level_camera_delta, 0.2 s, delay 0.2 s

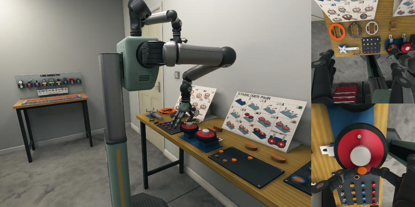R 188 406 1058, -1 100 -2, -86 -1 -50, 29, tips 0 -25 129, 23 98 133, 0 22 131, -23 96 134. L 165 -34 1354, 0 100 0, 36 0 -93, 126, tips 0 76 145, 23 -74 147, 0 -74 147, -23 -74 147. Base. Camera 495, -1 24 97, 100 3 0

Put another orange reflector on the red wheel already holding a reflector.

R503483497500500500502t500499500i500504496m500501500r500506495 L500500500500500500500 B500500500
